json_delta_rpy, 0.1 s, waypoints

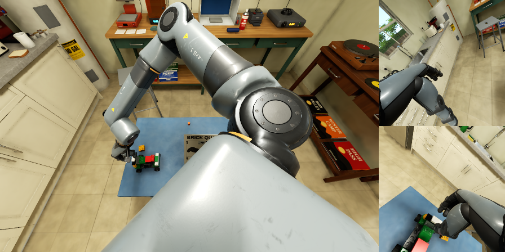R 440 1 131, -13 -14 -98, 67 72 -19, 28, tips 17 25 123, 26 69 125, 6 69 125, -13 40 67. L 433 471 413, 1 0 -100, -100 0 -1, 96, tips 17 13 122, 29 -106 123, 6 -107 125, -18 -107 121. Base. Head -46 58. Camera 98 -50 723, 37 -39 -85, -72 -69 0

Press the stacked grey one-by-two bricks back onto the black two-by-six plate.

{"right": {"position": {"x": -3.6, "y": -3.4, "z": -15.0}, "rotation": {"roll": 0.0, "pitch": 0.0, "yaw": -0.1}, "thumb": {"thumb_x": 0.1, "thumb_y": -0.3, "thumb_z": 0.1}, "index": {"index_x": -0.2, "index_y": -0.1, "index_z": 0.0}, "middle": {"middle_x": 0.0, "middle_y": -0.1, "middle_z": 0.0}, "ring": {"ring_x": 0.0, "ring_y": 0.0, "ring_z": 0.1}}, "left": {"position": {"x": -0.3, "y": 0.3, "z": 0.5}, "rotation": {"roll": 0.0, "pitch": 0.6, "yaw": 0.2}}, "base": {"forward": 0.1, "left": 0.0, "turn_left": 0.0}}
